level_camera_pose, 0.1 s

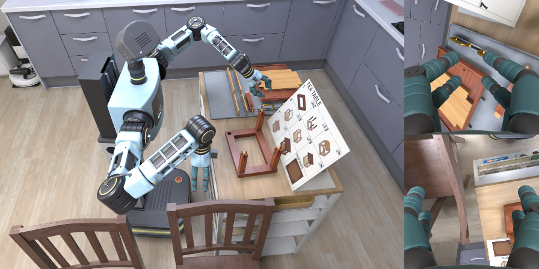R -7 839 562, 0 100 0, 6 0 100, 112, tips 19 -66 131, 19 66 131, -19 66 131, -19 -66 131. L 308 927 1104, 66 75 -3, -71 61 -36, 27, tips 19 22 131, 19 -22 131, -19 -22 131, -19 22 131. Base. Camera 1076, 0 75 66, 100 0 0
R498710390500600500506500600112t500500500i500500500m500500500r500500500 L577732526566575497429561464027t500500500i500500500m500500500r500500500 B500500500

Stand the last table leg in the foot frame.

L575737531533594509410534473027
